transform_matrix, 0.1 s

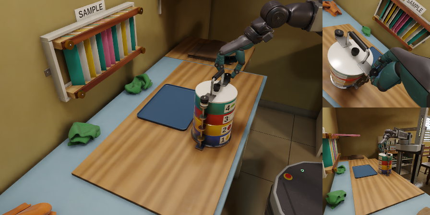R 664 50 224, 2 14 -99, 98 -17 -1, 16, tips 13 32 121, 25 63 123, 6 63 122, -8 30 71, -16 31 62. Base. Camera 817 840 640, 8 -81 -58, -100 -9 -2
matrix: 0.173 0.985 0.018 0.664 0.975 -0.174 0.140 0.050 0.141 -0.007 -0.990 0.224; gripper: 0.016; thumb: 0.013 0.032 0.121; index: 0.025 0.063 0.123; middle: 0.006 0.063 0.122; ring: -0.008 0.030 0.071; little: -0.016 0.031 0.062
base: 0.000 0.000 0.000

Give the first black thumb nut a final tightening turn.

matrix: 0.172 0.985 0.018 0.664 0.975 -0.173 0.140 0.050 0.141 -0.007 -0.990 0.225; gripper: 0.001; thumb: 0.019 0.046 0.116; index: 0.022 0.054 0.121; middle: 0.006 0.058 0.120; ring: -0.008 0.029 0.067; little: -0.016 0.030 0.059
